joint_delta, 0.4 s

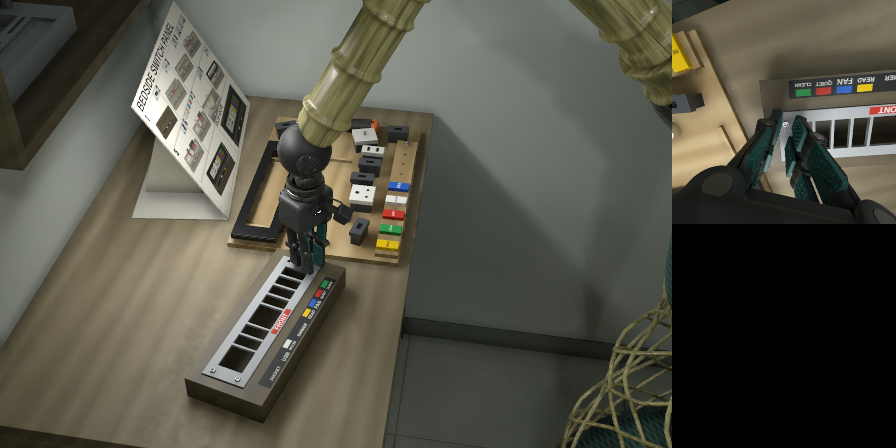R joints 138 11 -10 107 -2 -29 54, 700 -381 851, 0 0 -100, 91 41 0, 16. Torso joints 584. Base. Camera 1052 649 1868, -28 -70 -65, -93 36 0

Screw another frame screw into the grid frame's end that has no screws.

R506582574493284472188500 B500500500
